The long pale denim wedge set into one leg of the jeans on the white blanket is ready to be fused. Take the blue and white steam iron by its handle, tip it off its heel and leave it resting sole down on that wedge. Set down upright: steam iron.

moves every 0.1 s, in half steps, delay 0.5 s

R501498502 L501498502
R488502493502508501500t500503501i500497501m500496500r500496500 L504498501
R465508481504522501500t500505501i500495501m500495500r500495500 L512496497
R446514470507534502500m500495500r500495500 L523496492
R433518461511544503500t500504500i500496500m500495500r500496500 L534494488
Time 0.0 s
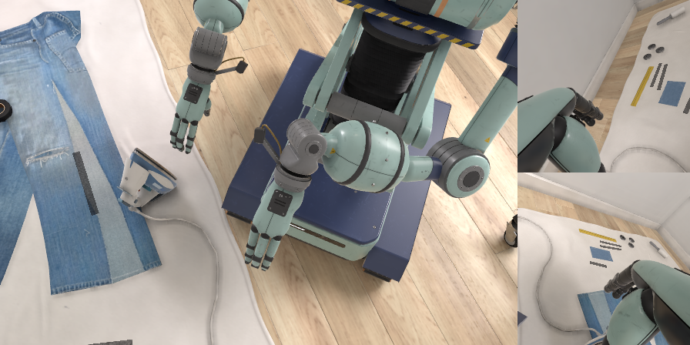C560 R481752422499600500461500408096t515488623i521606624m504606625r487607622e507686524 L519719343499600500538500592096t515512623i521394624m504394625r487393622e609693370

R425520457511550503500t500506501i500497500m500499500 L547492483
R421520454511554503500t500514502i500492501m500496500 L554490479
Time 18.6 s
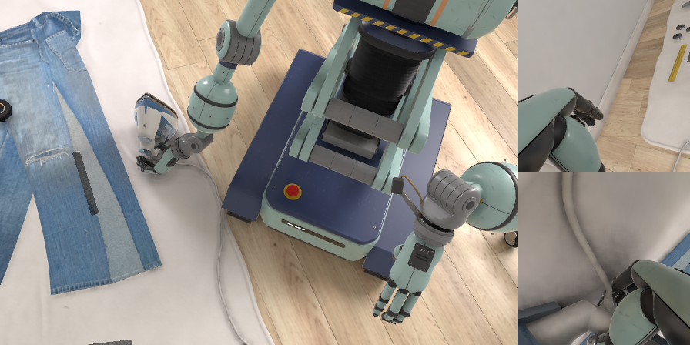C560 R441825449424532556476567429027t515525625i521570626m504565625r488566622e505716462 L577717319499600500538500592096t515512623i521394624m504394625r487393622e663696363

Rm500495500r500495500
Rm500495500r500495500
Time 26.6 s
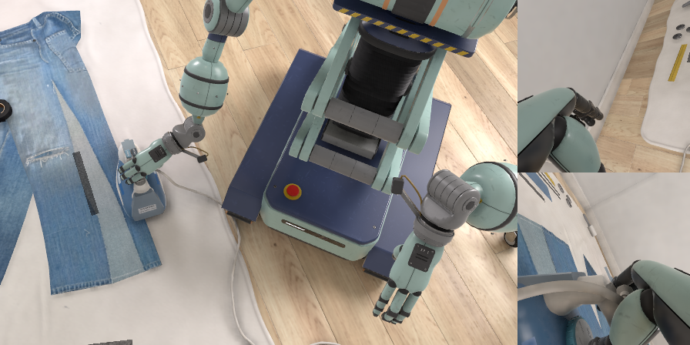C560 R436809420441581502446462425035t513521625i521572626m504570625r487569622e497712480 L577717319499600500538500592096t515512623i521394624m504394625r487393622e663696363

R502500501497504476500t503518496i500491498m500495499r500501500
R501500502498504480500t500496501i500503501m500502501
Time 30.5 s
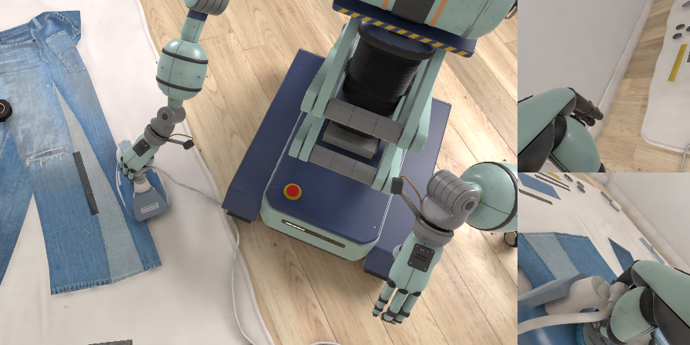C560 R438808419481598500429487431000t517547622i521559624m505545623r487551622e486703488 L576717319500600500538500592096t515512623i521394624m504394625r487393622e663696363

R456502462500496500500
R464506469
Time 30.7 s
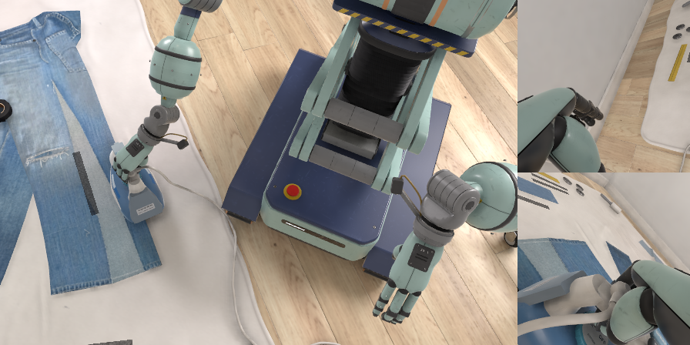C560 R434804416482598500430487430000t517548621i521558624m505544622r487551622e482700487 L576717319500600500538500592096t515512623i521394624m504394625r487393622e663696363

R475510476499498502500
R484512486499498502500
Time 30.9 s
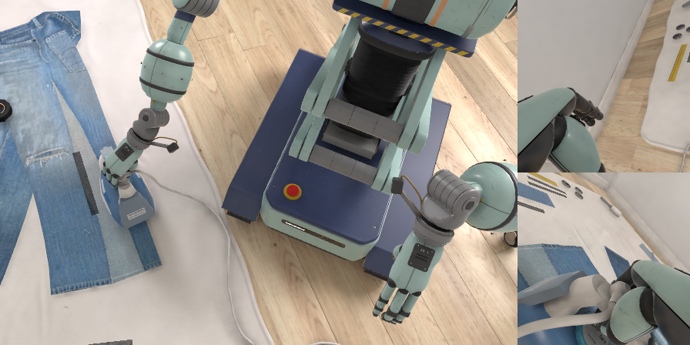C560 R428803411482598499432486428000t517548621i521558624m505544622r487551622e480699483 L576717319500600500538500592096t515512623i521394624m504394625r487393622e663696363

R491508496499498502500
R501508502
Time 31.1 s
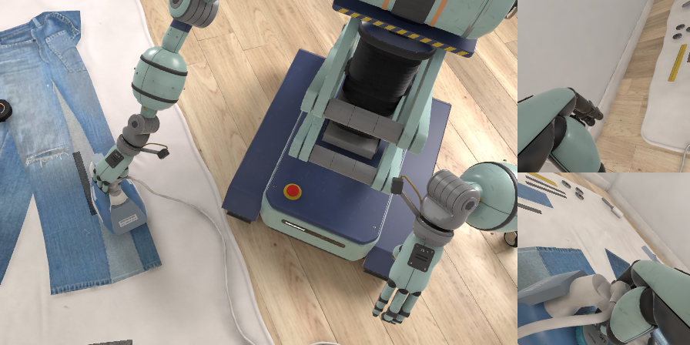C560 R423804406482598499432487428000t517548621i521558624m505544622r487551622e479700476 L576717319500600500538500592096t515512623i521394624m504394625r487393622e663696363

R509506504500500500500
hold
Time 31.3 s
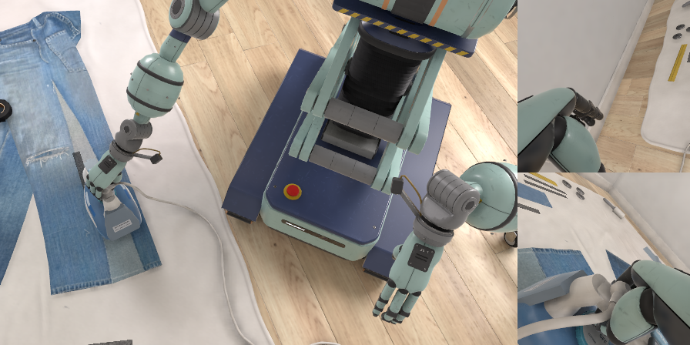C560 R419806403482598499433487427000t518548621i521558624m505544622r487551622e480702468 L576717319500600500538500592096t515512623i521394624m504394625r487393622e663696363

R504492501
hold
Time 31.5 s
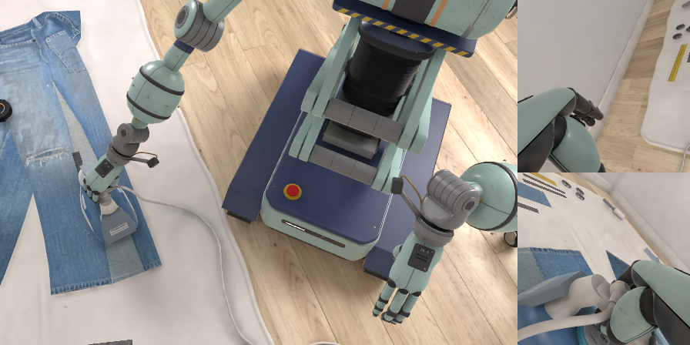C560 R418808402482598498434486426000t517549621i521558624m505544621r487551622e483704462 L576717319500600500538500592096t515512623i521394624m504394625r487393622e663696363

hold
R502490501t502522488
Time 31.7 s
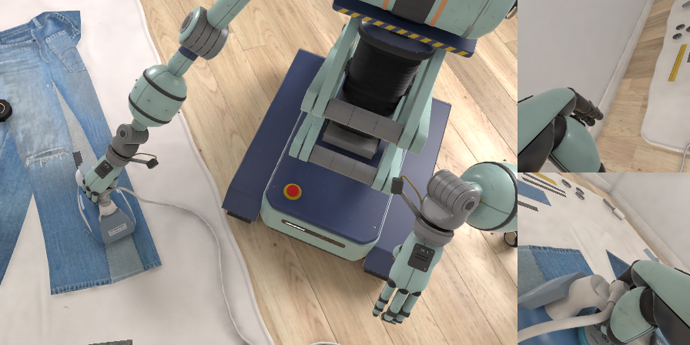C560 R418810402481598498434486426000t517549621i521558624m505544621r487551622e485706458 L576717319500600500538500592096t515512623i521394624m504394625r487393622e663696363

R502494501t501511494i500493497m500505501r500505500
R501492502t499486503i500509501m499521505r499518502
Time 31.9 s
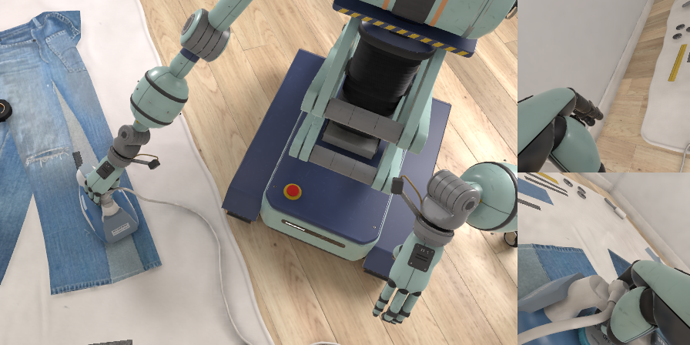C560 R418811402481598498434486426000t517549620i521558624m505544621r487551622e486707457 L576717319500600500538500592096t515512623i521394624m504394625r487393622e663696363

R504488501t498468504i500521502m499533505r498523501
R502486501t498467504i500521502m500527503r500523499
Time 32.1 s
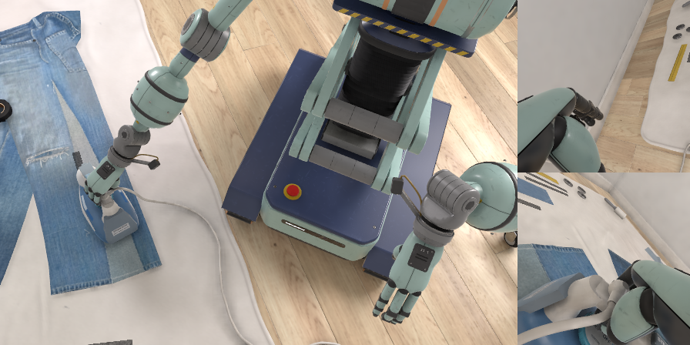C560 R418811402481598498434486426000t517549620i521558624m505544621r487551622e486707457 L576717319500600500538500592096t515512623i521394624m504394625r487393622e663696363

R505488503t499474501i500514500m500514499r501514498
R505486503t500489500m500508499r501508499
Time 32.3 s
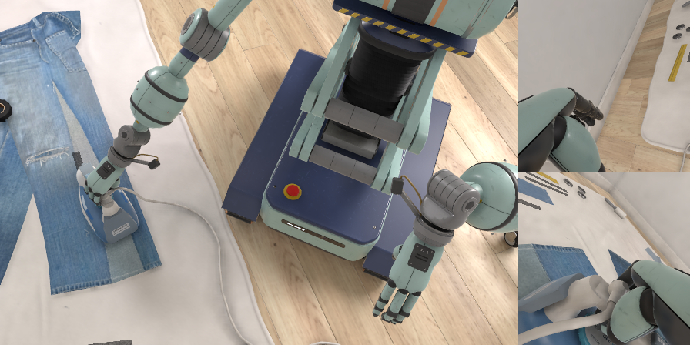C560 R418810402481598498434486426000t517549621i521558624m505544621r487551622e486707457 L576717319500600500538500592096t515512623i521394624m504394625r487393622e663696363

R507484504501500498500i500501500
R505480503
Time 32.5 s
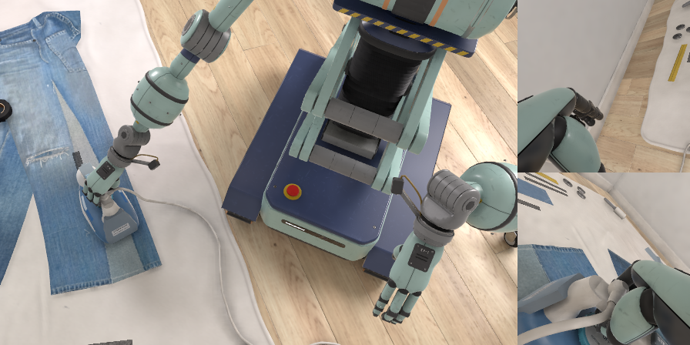C560 R418810402481598498434486426002t517543622i521563624m504557625r487563623e487707457 L577717319499600500538500592096t515512623i521394624m504394625r487393622e663696363

R503478503
R509472502500500500500
